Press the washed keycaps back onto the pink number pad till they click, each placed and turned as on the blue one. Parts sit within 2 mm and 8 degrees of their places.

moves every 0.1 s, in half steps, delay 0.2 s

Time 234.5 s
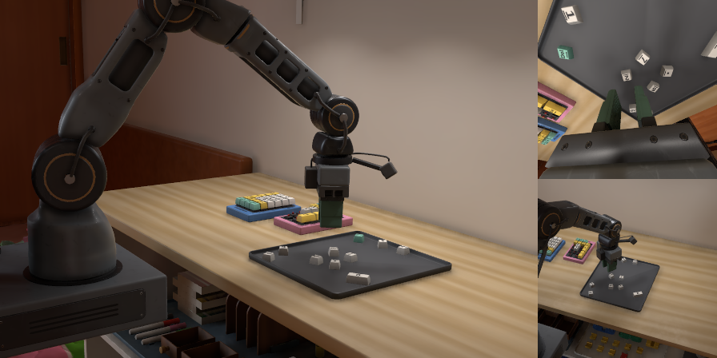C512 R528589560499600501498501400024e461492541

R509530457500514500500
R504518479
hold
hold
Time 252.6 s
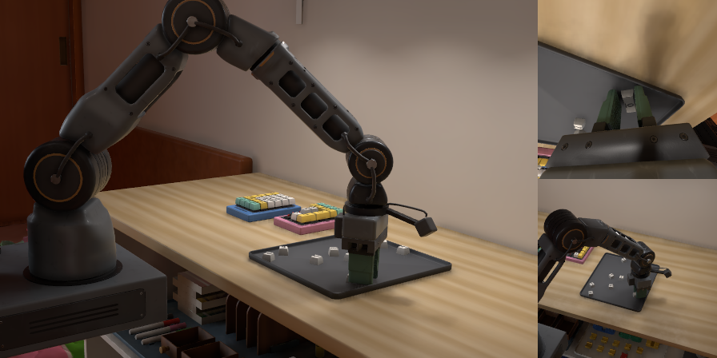C512 R539602528499600500464500407024e473499528

hold
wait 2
R500500500500500500497
hold
R500500500500500500497
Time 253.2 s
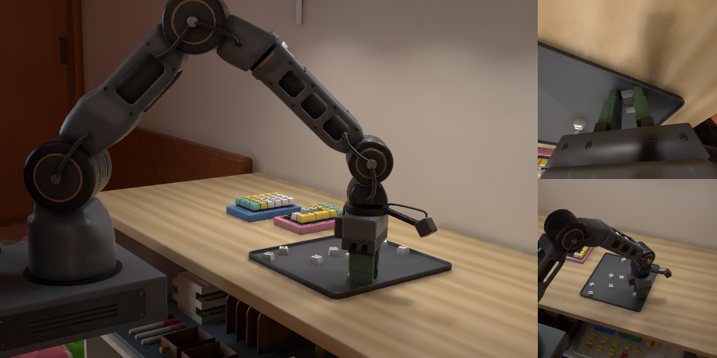C512 R539602527499600500464500407021e473499528

hold
R500500500500500500497
hold
R500488500
R500466500
R495452515500490500500
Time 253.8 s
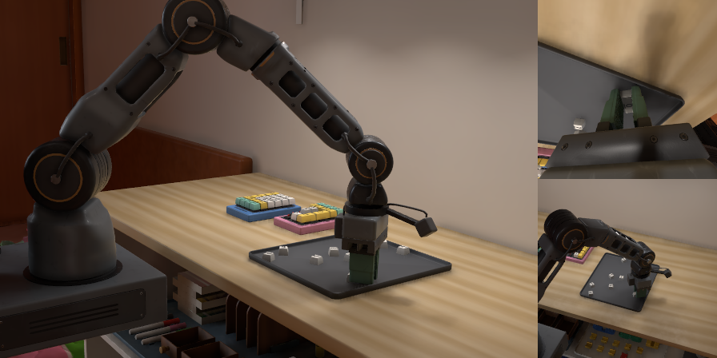C512 R539602527499600500464500407016e473499528

R486456539500468500500
R475462571499442498500
R464466599500416500500
R458474616500402500500
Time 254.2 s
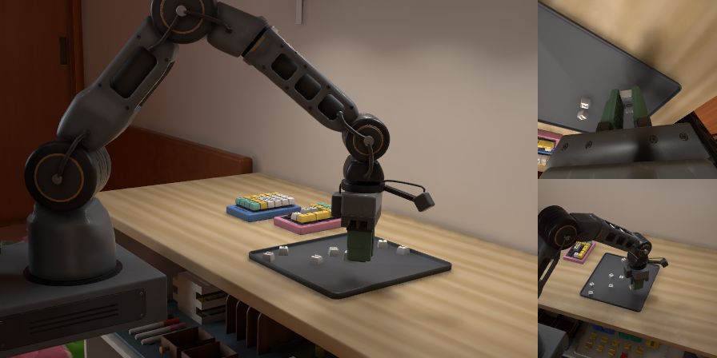C512 R536592536500600500488500401016e466494532

R457488622500398500500
R457498622500398500500
R457502622500396500500
R455502623501396502500
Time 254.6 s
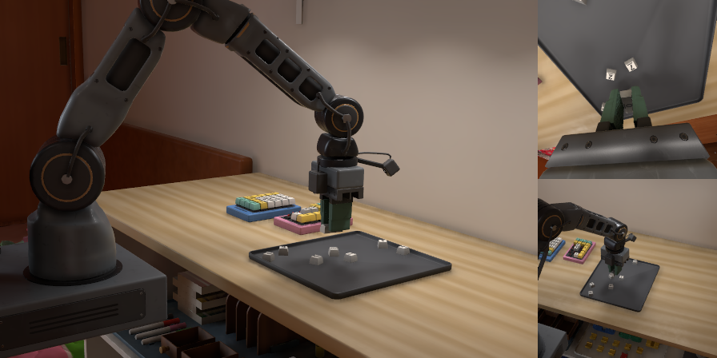C512 R528588558500600499551499414016e461491539

R457502622501396502500
R458502621501398502500
R457500622500398500500
R458502616500402500500
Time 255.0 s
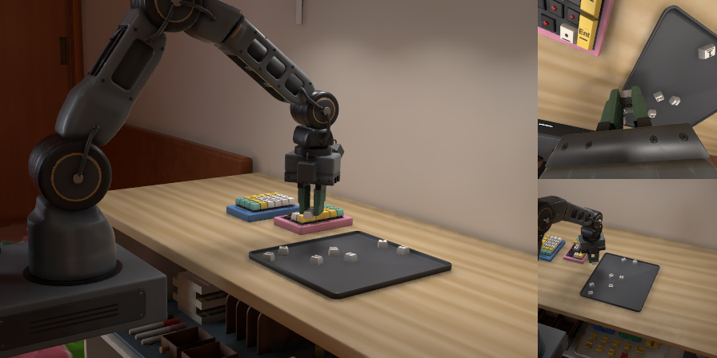C512 R519588585500600499597500475016e457492549

R463506602501414502500
R471512580503432501500
R480522556503454501500
R489522532500472500500
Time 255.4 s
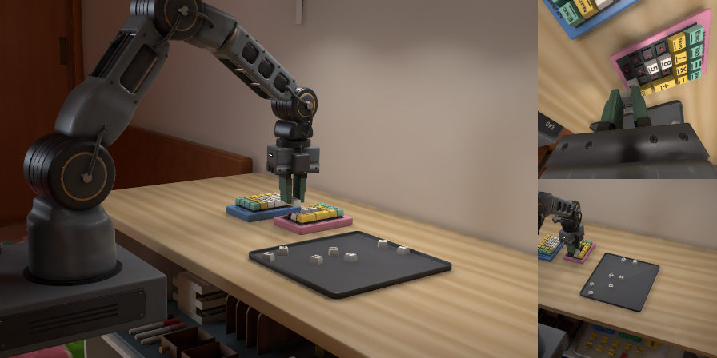C512 R511589608499600499590501543016e456495560

R497512511
hold
hold
hold
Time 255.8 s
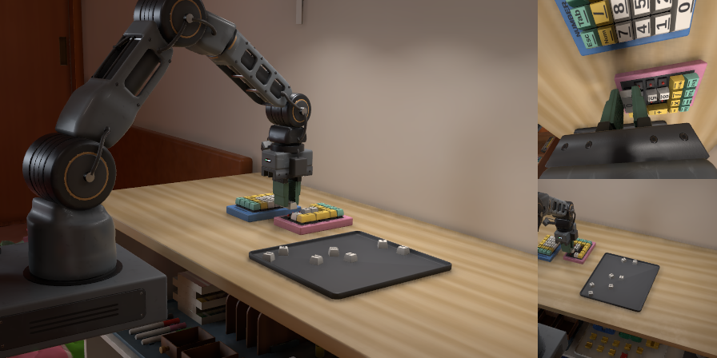C512 R508592614500600499581501558016e457498564

R500508500
R500518500
R502522499
R502520499
R500512500
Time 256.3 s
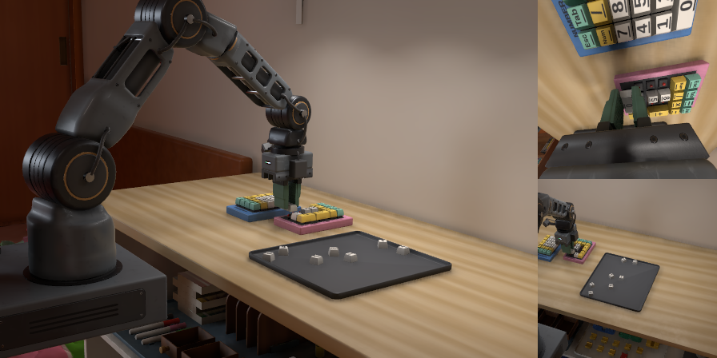C512 R509594614500600499582501558016e458498565

hold
hold
R500510500500500500492
R500518500500500500492
R500526500501500502492
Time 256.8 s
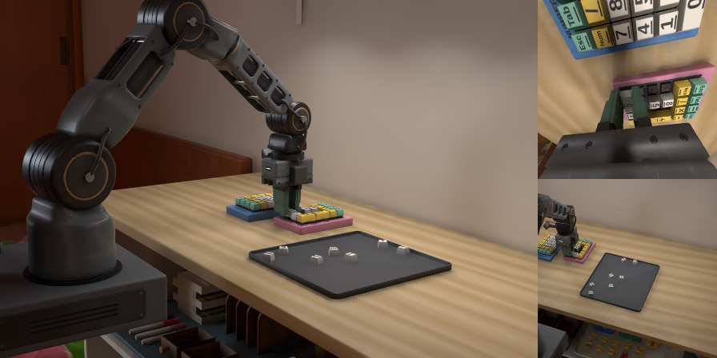C512 R509597614500600499582501558016e458499566

R500528500
hold
R500526500
R500516500
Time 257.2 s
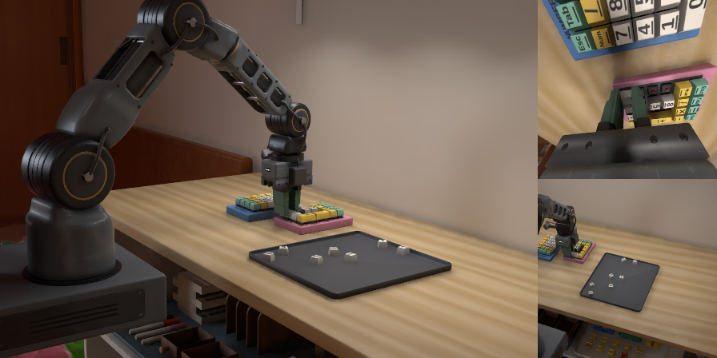C512 R509597614500600500582500558016e459499566

R500504500
R500502500
R500500500
hold
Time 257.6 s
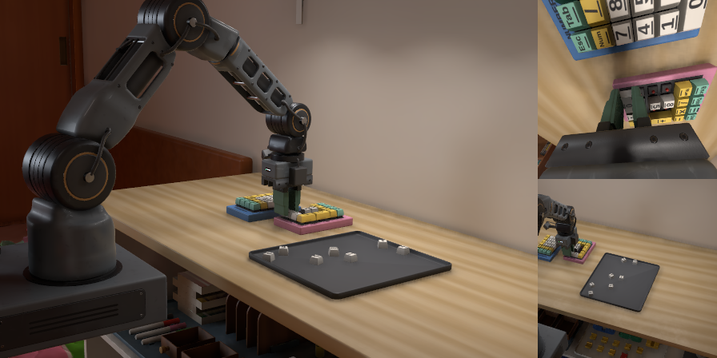C512 R508597614500600500582501558016e458499566

hold
R502500499500500500510
R502500499500500500508
hold
R500500500
R498488501
R500466500
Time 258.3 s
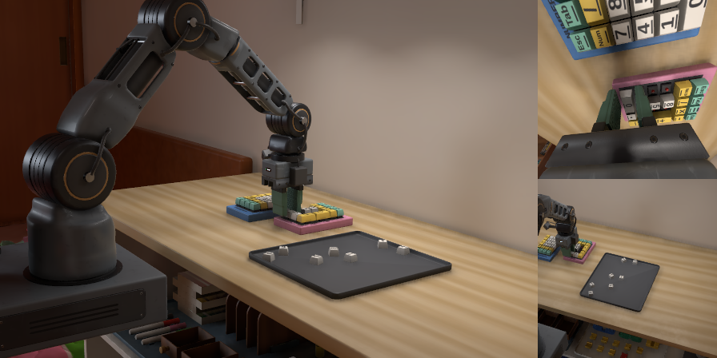C512 R509597614500600500582501558026e458499566

R511456491500506500500
R527462475500520500500
R549476454500538500500
R570490434500554500500
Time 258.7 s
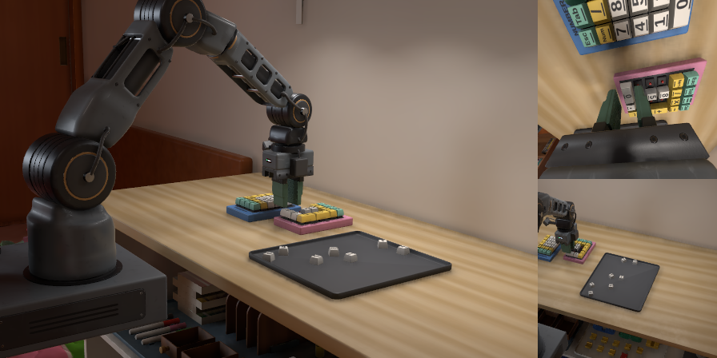C512 R509591613500600500583501556024e457497564

R584500422500564500500
R585502421500564500500
R587500420500566500500
R587500420500566500500
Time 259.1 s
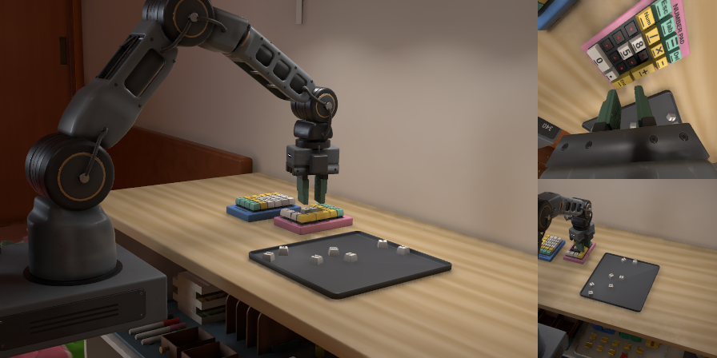C512 R523588601499600500597501522024e462498558

R584502419499566498500
R585504421499564498500
R580514427500560500500
R572528433500554500500
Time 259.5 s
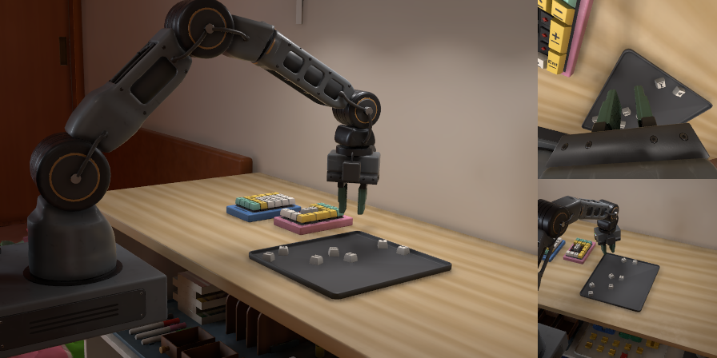C512 R542588583500600500596501472024e472503552

R557534447500544500500
R539532465499530498500
R521524480499518498500
R508512493
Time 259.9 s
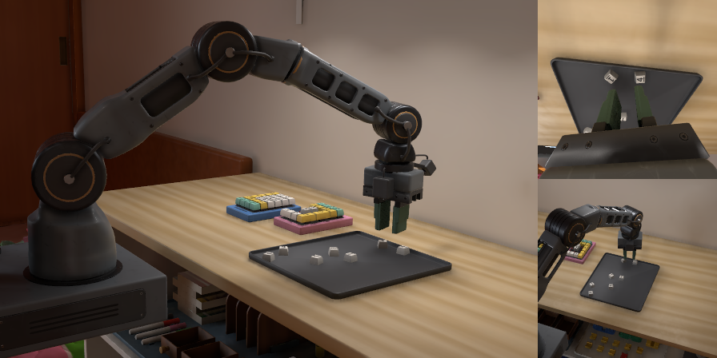C512 R557593568499600500577501436024e482512546

hold
hold
R498512501
R498524501
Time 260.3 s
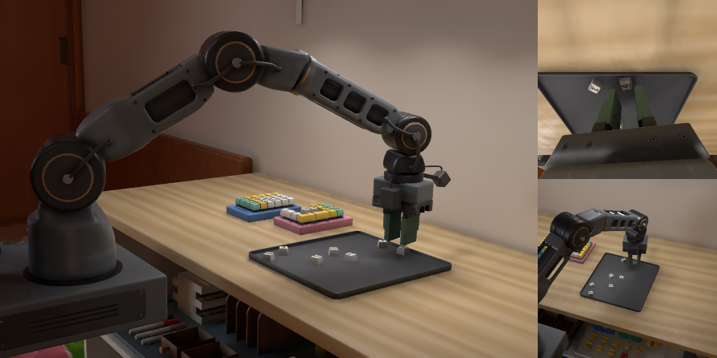C512 R560597565500600500572500430024e484515546

R498528501
R498520501
R500510500
R500504500
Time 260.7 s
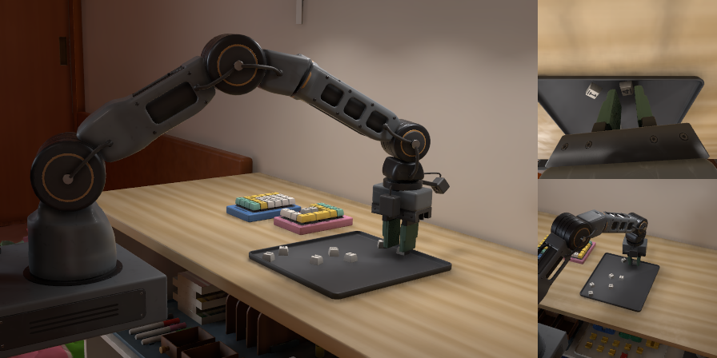C512 R560601566500600500572500430024e485516546

hold
hold
R500500500500500500497
hold
hold
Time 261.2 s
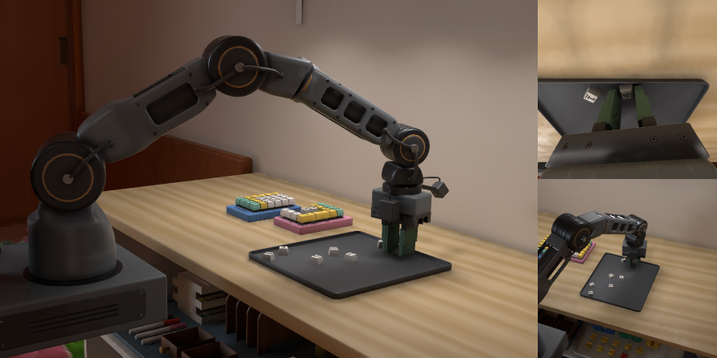C512 R560602566500600500572500430024e485516546

R500500500500500500497
hold
R500500500500500500497
hold
